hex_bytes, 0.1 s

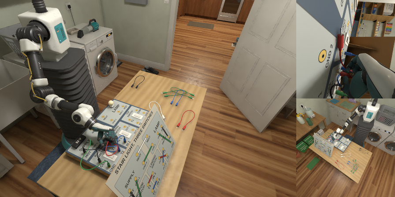R -179 765 461, 31 55 -78, 94 -3 35, 0, tips 16 36 106, 18 57 109, 7 45 63, -11 43 55, -22 42 51. Base. Camera 830, 2 67 74, 100 -3 0

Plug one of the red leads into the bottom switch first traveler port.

80B7FD806800800800FFF800800800800800800800800800800800800800800800800800800
